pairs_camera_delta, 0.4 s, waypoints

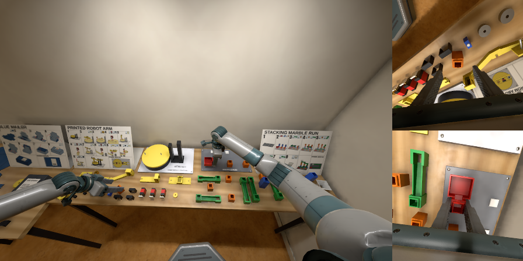R 123 207 881, 0 72 69, 3 -69 72, 31. L -452 310 736, 20 40 89, -87 -34 35, 77. Base. Camera 813, 0 -72 -69

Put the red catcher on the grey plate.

R: position x=+1 y=+19 z=+18 rotation rx=+0.0 ry=+0.4 rz=-0.4 grip=-10 | L: position x=+0 y=+0 z=+0 | base forward=+0 left=+0 turn_left=+0.0
